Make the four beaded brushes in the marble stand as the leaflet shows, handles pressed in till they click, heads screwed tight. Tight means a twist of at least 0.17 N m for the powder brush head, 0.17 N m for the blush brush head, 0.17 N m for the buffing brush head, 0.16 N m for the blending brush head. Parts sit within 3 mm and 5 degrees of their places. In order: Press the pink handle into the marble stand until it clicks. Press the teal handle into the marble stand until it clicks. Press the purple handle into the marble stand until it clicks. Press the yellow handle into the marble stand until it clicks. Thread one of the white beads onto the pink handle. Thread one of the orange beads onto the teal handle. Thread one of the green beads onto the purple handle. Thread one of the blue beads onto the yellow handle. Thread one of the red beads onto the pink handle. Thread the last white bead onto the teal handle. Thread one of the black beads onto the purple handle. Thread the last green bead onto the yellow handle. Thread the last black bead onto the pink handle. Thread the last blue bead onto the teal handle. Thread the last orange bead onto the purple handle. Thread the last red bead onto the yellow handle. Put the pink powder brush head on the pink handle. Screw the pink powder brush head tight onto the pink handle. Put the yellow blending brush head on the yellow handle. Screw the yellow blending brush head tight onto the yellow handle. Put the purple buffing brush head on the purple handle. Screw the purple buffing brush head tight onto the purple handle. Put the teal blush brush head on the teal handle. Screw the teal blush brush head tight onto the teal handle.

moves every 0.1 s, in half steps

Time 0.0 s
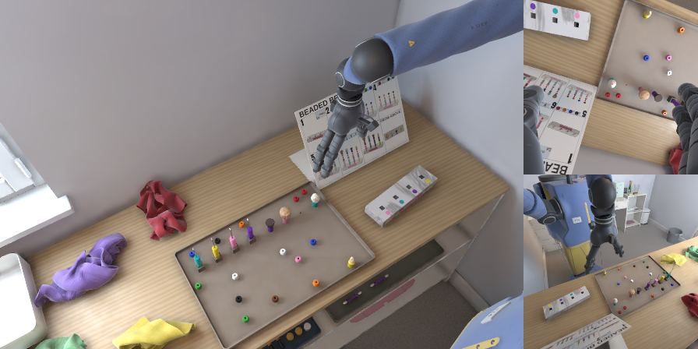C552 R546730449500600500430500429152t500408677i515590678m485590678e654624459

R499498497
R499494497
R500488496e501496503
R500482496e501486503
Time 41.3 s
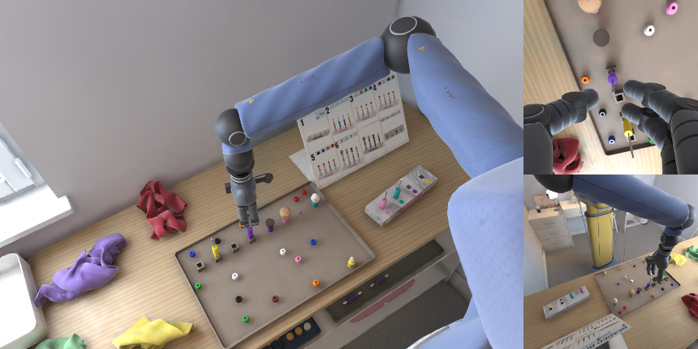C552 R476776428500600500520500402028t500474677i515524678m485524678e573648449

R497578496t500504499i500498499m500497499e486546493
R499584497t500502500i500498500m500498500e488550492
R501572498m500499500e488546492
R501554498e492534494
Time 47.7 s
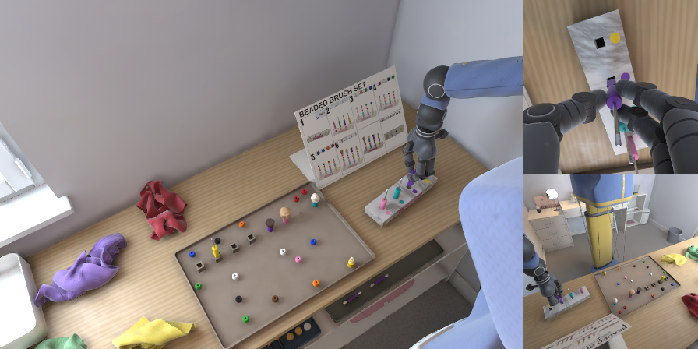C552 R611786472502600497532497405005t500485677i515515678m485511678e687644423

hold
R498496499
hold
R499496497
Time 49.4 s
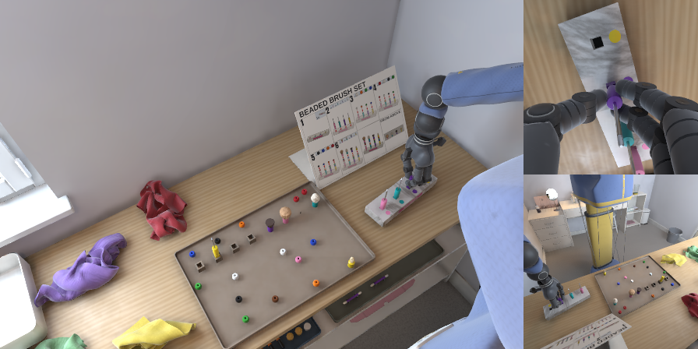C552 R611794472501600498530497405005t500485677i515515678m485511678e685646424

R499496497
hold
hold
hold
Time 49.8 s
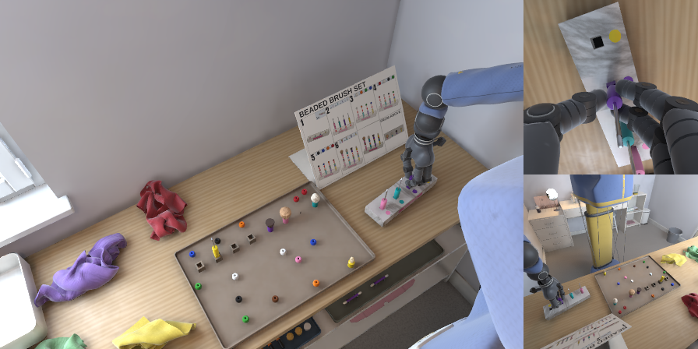C552 R611794472501600498530497405005t500485677i515515678m485511678e685646424

R502496496
hold
hold
hold
R499502497t500510496i500490496m500494497
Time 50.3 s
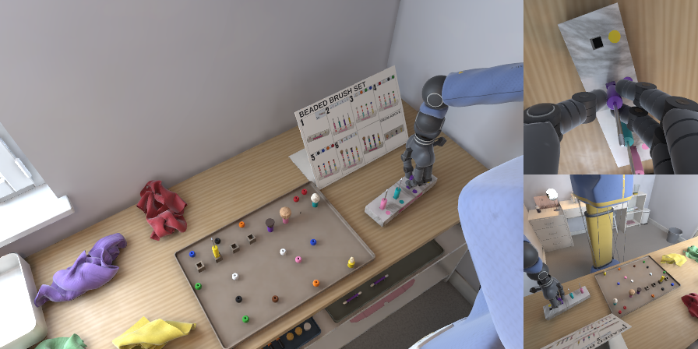C552 R611794472501600498530498405005t500485677i515515678m485511678e685646424

R499508497t500519491i500483493m500487494
R499510497t500526487i500478490m500481492
R500512496i500477489m500484492
R500518496i500476489m500486494e486502511
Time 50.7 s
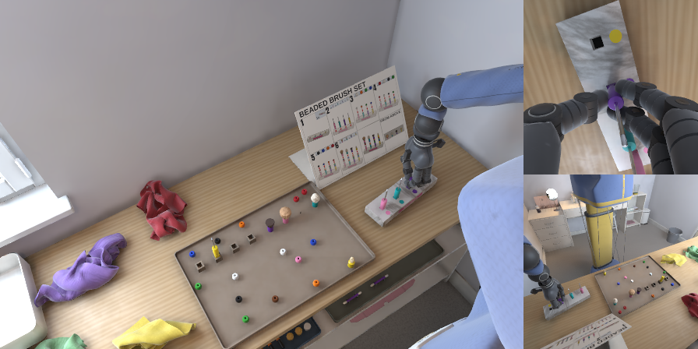C552 R611796472501600498530498405000t500488676i515514678m485504676e684647425

R500524496t500526486i500474488
R500524496t500528484i500476489m500485492
R503520493500500500500t500527485
R503512493i500476490
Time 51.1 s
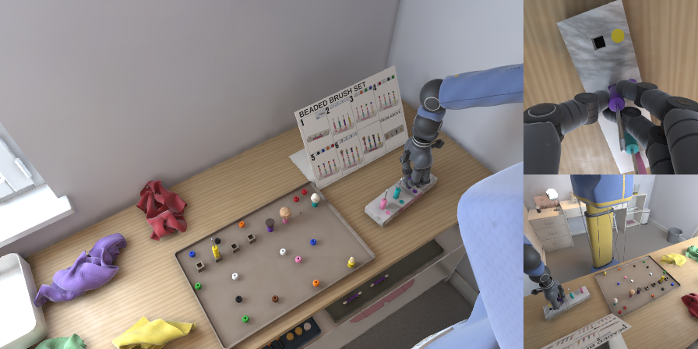C552 R610797473502600498530498404000t500489674i515515677m485501674e682646426

R504502491
R504494491
R503488490
R502486492
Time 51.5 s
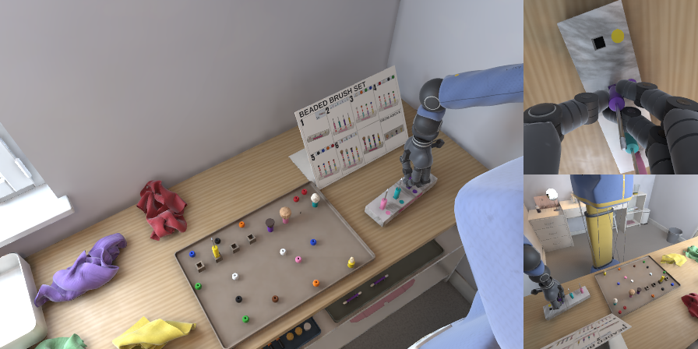C552 R610797473502600498530498405000t500489675i515515677m485501674e683646426

hold
hold
hold
Ri500475489m500489494
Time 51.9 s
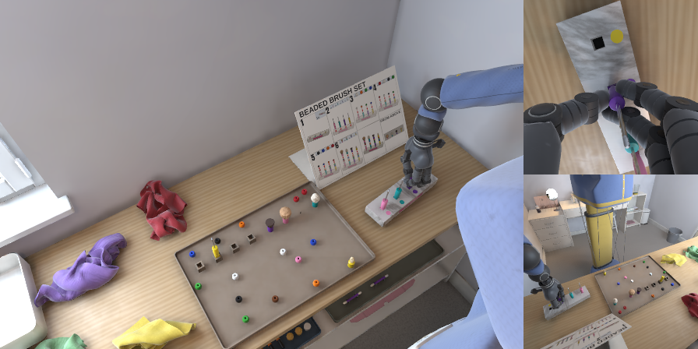C552 R611796472502600498530498404000t500489675i515515678m485500674e684646425

hold
R500494496
Rt500518491i500483493m500493496
R500494496t500504498i500496499m500498499
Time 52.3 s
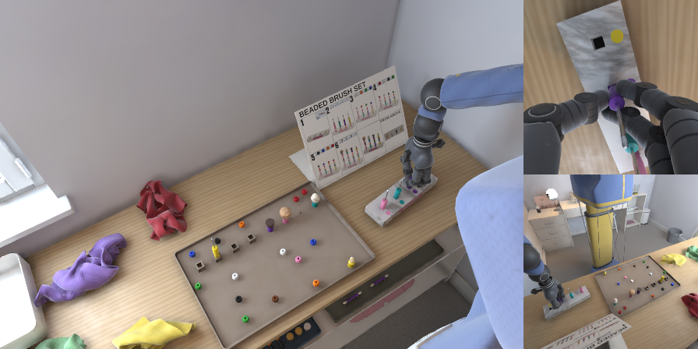C552 R611796472502600498530498404000t500488675i515515678m485500674e684646425

Rt500499500i500501500m500501500
Rt500498500i500503500m500503500
Rt500498499i500504500m500505500
R503494495t500496500i500506500m500510501
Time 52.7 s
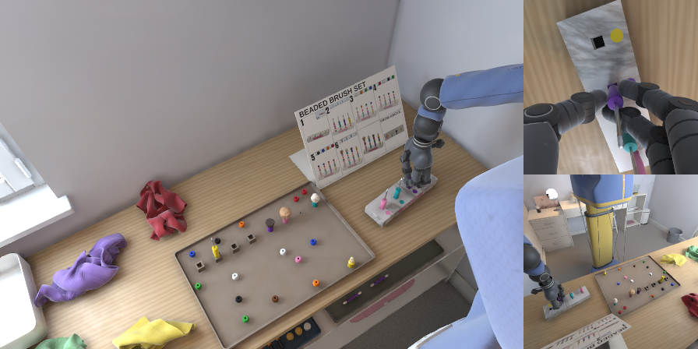C552 R610796472502600498530498405003t500484675i515518678m485501673e684646425

Rt500493500i500507500m500519503
Rt500494501i500504500m500523505
Rt500497501i500499500m500524505
Rm500512503
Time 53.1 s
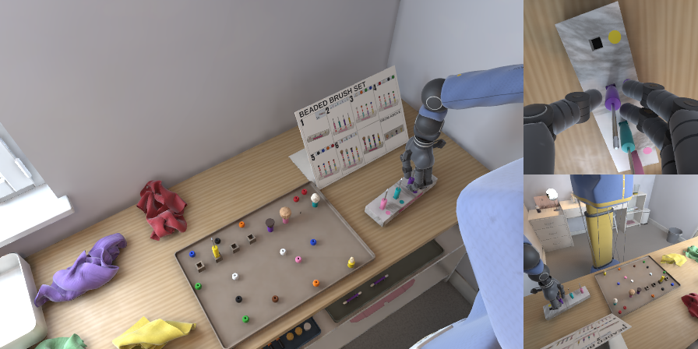C552 R611796472501600498530498404023t500478676i515522678m485525678e684646425

R498488499m500500501
R496460498m500495500
R497432496
R499408497m500497500
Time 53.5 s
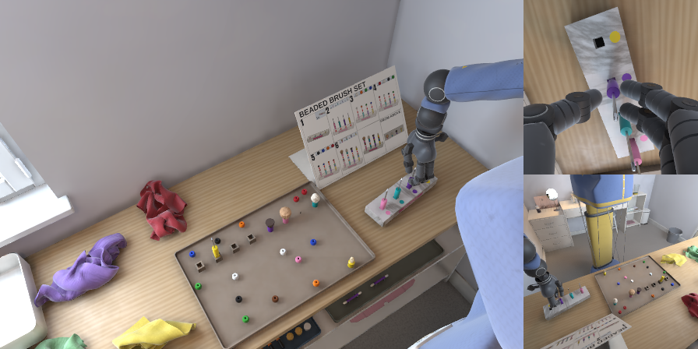C552 R611786472501600498530498405020t500478677i515520678m485522678e687645423

R495398497t500496500i500504500m500502500
R480408490m500503500
R458432482
R426462473499502497500e462488533
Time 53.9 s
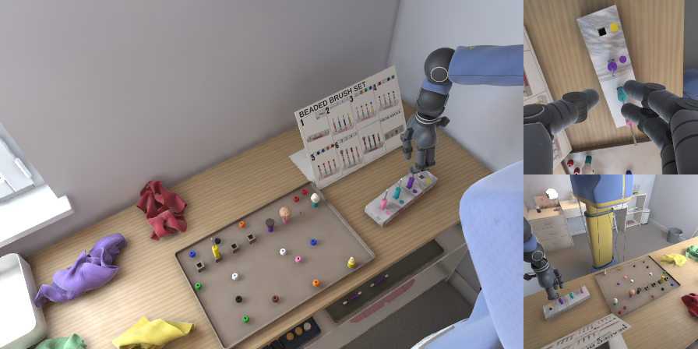C552 R604769470501600499529499404027t500475677i515524678m485524678e691642420

R406488465e440486546
R397496461500502500500e434490548
R400498458
R401498456
